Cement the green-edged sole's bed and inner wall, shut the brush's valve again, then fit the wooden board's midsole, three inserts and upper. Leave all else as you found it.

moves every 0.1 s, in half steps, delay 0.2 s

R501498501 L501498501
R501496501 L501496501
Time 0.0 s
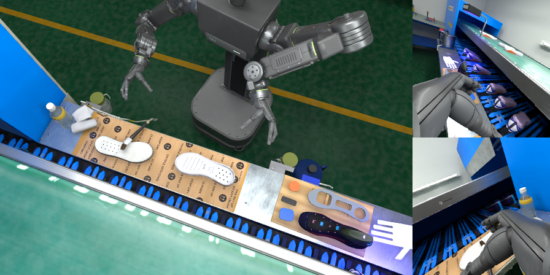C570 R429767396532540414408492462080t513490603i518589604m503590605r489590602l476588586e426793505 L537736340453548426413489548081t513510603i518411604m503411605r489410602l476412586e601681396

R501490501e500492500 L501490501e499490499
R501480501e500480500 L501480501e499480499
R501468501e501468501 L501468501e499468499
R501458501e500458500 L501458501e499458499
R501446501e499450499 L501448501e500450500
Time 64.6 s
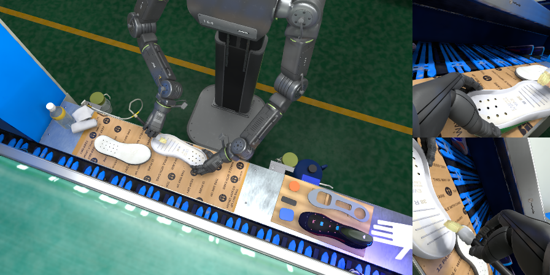C570 R442787363454589491484482403010t515525605i516549605m503545605r490541601l477542592e434740457 L487806340434565539551501586070t514502605i518420606m504419606r490419602l477421590e573747392

R472520469 Li500509501
R476520473504502501500
R487524484 Lt501481500i500510500
R494524491 Lt501480500m500506500
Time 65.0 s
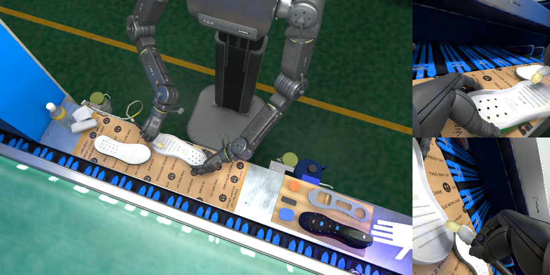C570 R438791359454588493483484403010t515525605i516549605m503545605r490541601l477542592e433741453 L487806340434565539551501586070t513502605i518420606m504419606r490419602l477421591e573747392

R496520490
R494514489 Lt500483501i500509501m500505500
R493506487 Lt500488501i500507501m500504500r500502500
R501502487 Lt500491501i500505501m500503500l496500500
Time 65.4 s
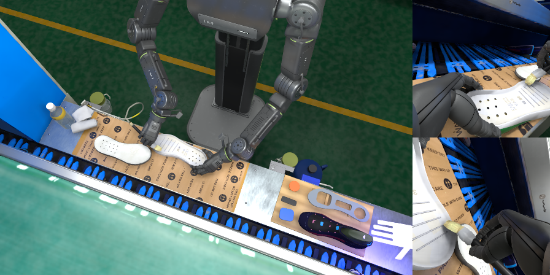C570 R436794356453588494482485403010t515525605i516549605m503545605r490541601l477542592e434741451 L487806340434565539551501586070t514502604i518420605m504419606r490419602l477421590e573747393

R516500487497502497500 Lt500492501i500504501m500502500l497500500
R528500489496506496500 Lt500492501
R538500490494508494500t496524491m501494497r500498499 Lt500490501
R542500494496508496500 Lt500486501i500507501m500504500
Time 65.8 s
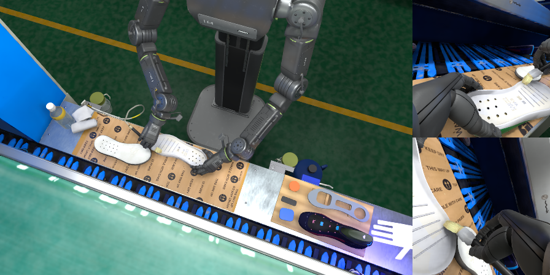C570 R437795354454589494482484403010t515524605i516548605m503545605r490541601l477542592e435742449 L487806340434565538551501586071t514503604i518420606m504419606r490419602l477422591e573747393

R547500496493508496500 Lt500484501i500508501r500503500
R548500497493508496500
R550500499493510496500 Lt500485501
R550502499494510494500 Lt499486501
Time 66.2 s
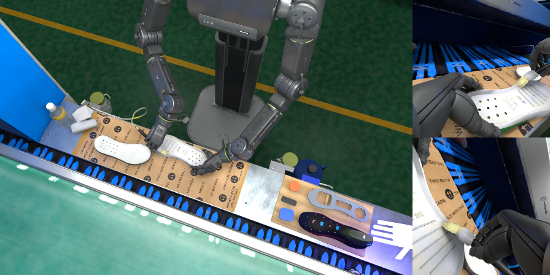C570 R444795353456590494476482405010t514524605i517548605m504545605r489542601l477542592e440744447 L487806340434565538551501586070t514502604i518420606m504419605r490419602l477422591e573747393

R548502497494510494500e535510487
R540502497496510496500e528508489
R525500497
Rt498524491r501496498
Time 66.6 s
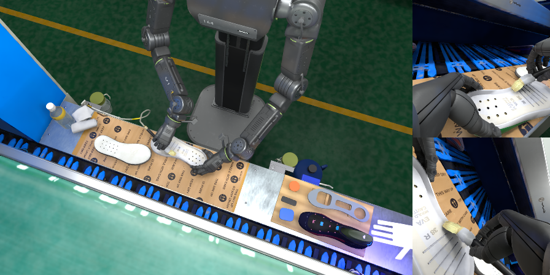C570 R452796352459591493470479407010t514524605i517548605m504545605r489542601l477542592e447746447 L487806340434565538551501586070t514502604i518420606m504419605r490419601l477422591e573747393

hold
hold
hold
R516500499497504500500
R530502499494508497500
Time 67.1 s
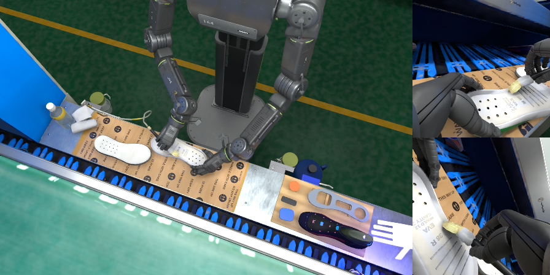C570 R454796352459591493468479408010t514524605i517548605m504545605r490542601l477542592e449747445 L487806340434565538551501586070t513502604i518420606m504419605r490419601l477422591e573747393

R541504496493510496500
R545502492493512496500
R544502487494512497500 Lt500486501r501504501l496499499
R542502483496512496500
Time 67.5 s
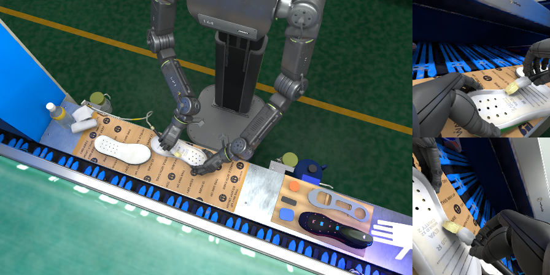C570 R457797352460592492465477409010t514524605i517548605m504545605r490542601l477542592e453748445 L487806340434565538551501586070t513502604i518420606m504419605r490419601l477422591e573747393

R540500480496508496500
R538500479497506497500 Lr500503500
R535500479497504500500
R533500482497504500500
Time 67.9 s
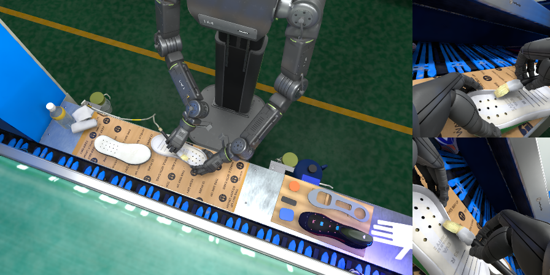C570 R464797349462592492458475413010t514524605i517548605m504545605r490542601l477542592e460749441 L487806340434565539551501586070t513502604i518420606m504419605r490419602l477422591e573747392

R530500482
R528498483499502499500
R525498486499502499500
R524498487
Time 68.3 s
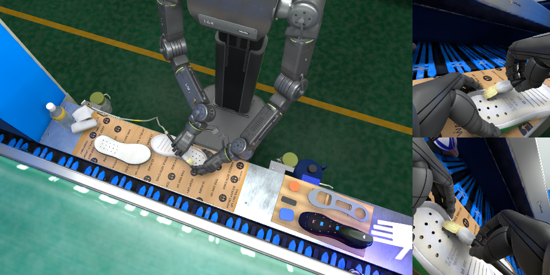C570 R470797345462592492456474414010t514524605i517548605m504545605r490542601l477542592e465749437 L487806340434565539551501586070t513502604i518420606m504419605r490419602l477422591e573747392

R523500489499496499500
R521500490499490499500t499524491i501489496
R521500493499486499500
R520500497499484499500
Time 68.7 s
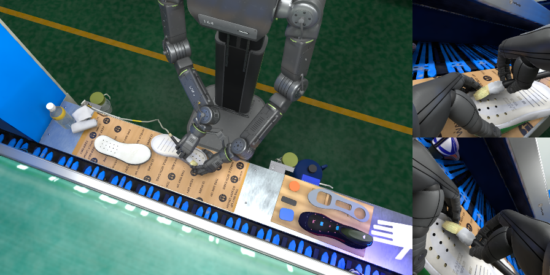C570 R474797343463592491455474414010t514524605i517548605m504545605r490542601l477542592e468749434 L487806340434565539551501586070t513502604i518420606m504419605r490419602l477422591e573747392

R521498501500484500500
R520498506500484500500i499490497e486500506
R520498509500484500500
R518500510500486500500
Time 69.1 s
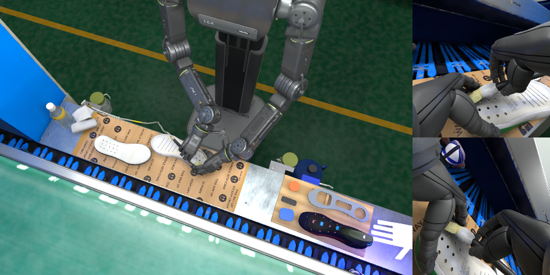C570 R477797342464593488463474411010t515524605i519548605m504545605r490542601l477542592e467749435 L487806340434565539551501586070t513502604i518420606m504419605r490419602l477422591e573747393

R516500513500486500500
R516500516500486500500
R514500520500486500500
R513500518500486500500
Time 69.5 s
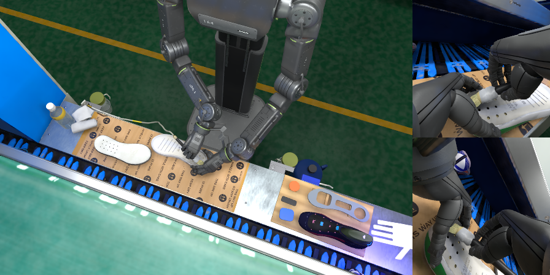C570 R480797343465593485470474408010t515524605i518549606m504545605r490542601l477542592e465749436 L487806340434565539551501586070t513502604i518420606m504419605r490419602l477422591e573747392

R510500513i499488495r500499499 Lt501487501
hold
hold
R504500504
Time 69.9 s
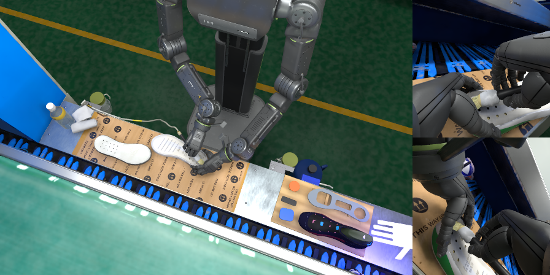C570 R482797345466592482476473407009t518526605i518550606m504545605r490539600l477542592e463749439 L487806340434565539551501586070t513503604i518420606m504419605r490419602l477421591e573747393

Rt494522491i500486494r500503502
R503500503
hold
Rt493521492i500486495
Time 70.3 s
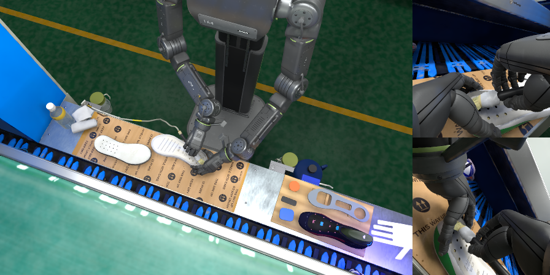C570 R482797346466592482477473406009t518526605i517550606m504545605r490540600l477542592e463749440 L487806340434565538551501586070t513503604i518420606m504419605r490419602l477422591e573747393

R503500506501496499500
R504500513501494499500
R501500518501490499500
R500500523500488500500
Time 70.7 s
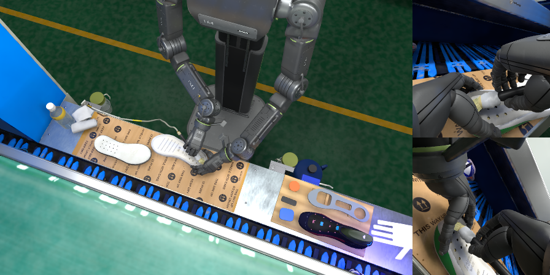C570 R482798346467592482478473406009t517526605i517551606m504545605r490542601l477542592e463749440 L487806340434565538551501586070t513503604i518420606m504419605r490420602l477421591e573747393

R494500523500488500500 Lt501487501i500506500m501502500
R491500523500488500500 Lt501488501i500505500
R489500523500490500500t492521492r500499500 Lt500488501
R486500523500490500500 Lt500490501i500504501l497500500
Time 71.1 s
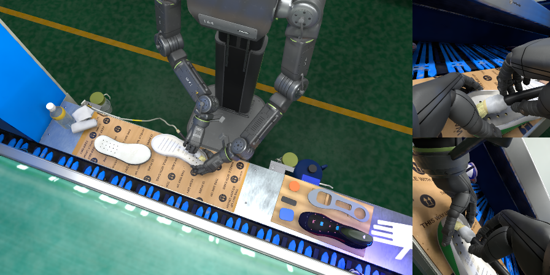C570 R481798349468592480483473405009t517526605i517551606m504545605r490542601l477542592e460749443 L487806341434565538551501586070t514503604i518421606m504420605r490420602l477421590e573747393

R482500521501492501500 Lt499491501i500503500m499501500l498500500
R480498520503492500500 Lt499493501i500502500m499500500l498501500
R477498520
R476498521501496501500i500485494m500494497 Lt499494501i499501500l498501500
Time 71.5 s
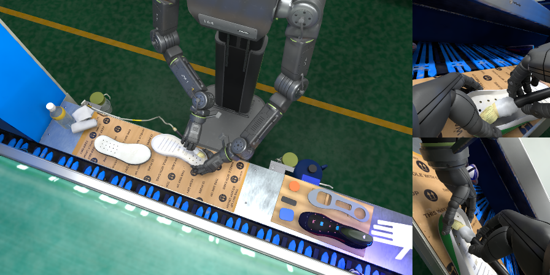C570 R479798352469592478488473404009t517526605i517550606m504545605r490541601l477542592e455748447 L487806341434565538551501586071t514504604i518421605m504420605r490420602l477421590e573747393

R473500521503498503500 Ll499500500
R469500523i499486495
R466498523503500503500e469492514 Li500501501l498499500
R463498523 Lt500492501i500502501
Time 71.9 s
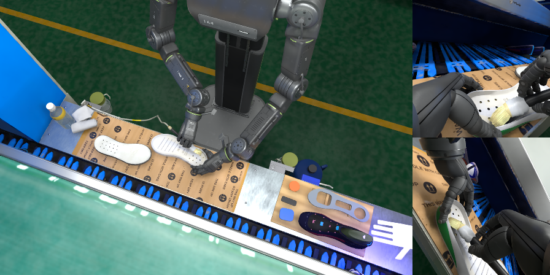C570 R475798355469592478490474404009t517526605i518550606m503545605r490541601l477542592e451748450 L487806341434565539551501586072t514505604i518421605m504419605r490421602l478423591e573747393

R467498518503500503500t491521492i500484494r500499500 Lt500491501m500502500l497498500
Lt500486501i500504500
Ri500485495 Lt500482501i500506500m500503500
Lt500484501
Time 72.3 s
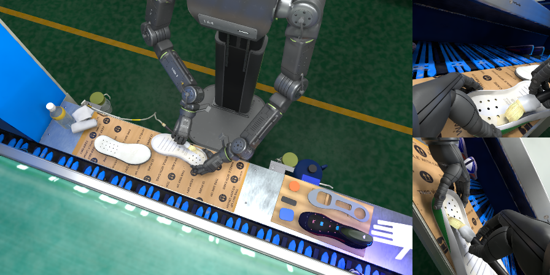C570 R469798359468592479490475404009t517526605i518551606m503546605r490541602l477542592e446746453 L487806341434564539551500586071t514504604i518421606m504419605r490420602l477422591e573747393

Lt500487501i500504501
Lt499490501i500503501m500502500
R497498503t490521491i499486494r500498499 Lt499493501i500502500m500501500
R487498507500498503500
R477498514503498506500 Lt500490501i500503500m500502500
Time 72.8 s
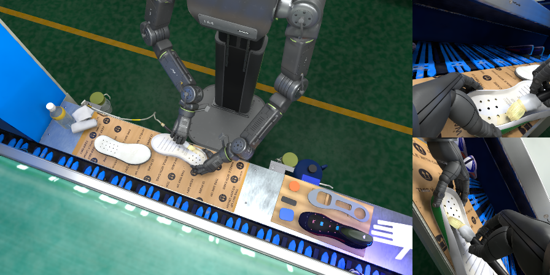C570 R469798359467592480489475404009t517526605i518551606m503546605r490541602l477542592e446746453 L487806341434565539551501586071t514503604i518421606m504419605r490420602l477422591e573747393

R469498520 Lt500490501
R465498521506500506500 Lt500492501i500502501m500501500r499502501l497499500
R463496523506500506500 Lt500493501i500501500l498500500
R465496524506500509500 Lt500494501r499501500
